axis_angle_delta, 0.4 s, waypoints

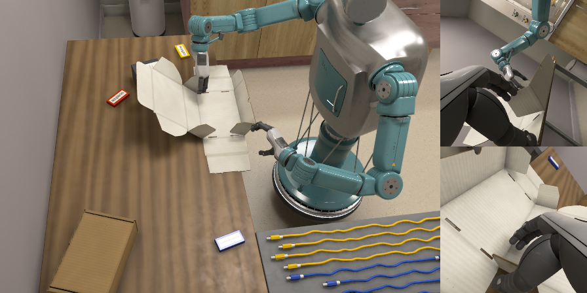R 595 -196 840, 4 -21 -98, 21 96 -19, 60, tips 15 9 125, 21 84 125, 4 84 125. L 489 138 841, 34 -61 -72, -4 75 -66, 69, tips 15 -5 125, 22 -89 125, 4 -90 125. Base. Camera 976 913 1940, -25 -57 -79, -94 33 6

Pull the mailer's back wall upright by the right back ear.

right position: 0.0 0.0 -0.1; rotation: 0.28 -0.89 -0.35 0.1; gripper: 2.8; thumb: 0.4 3.6 -0.4; index: 0.0 -2.7 -0.3; middle: 0.0 3.1 -0.3
left position: 0.0 0.0 0.0; gripper: 6.9; thumb: 0.1 0.0 0.0; index: 0.0 0.0 0.0; middle: 0.0 0.0 0.0
base: 0.0 0.0 0.0
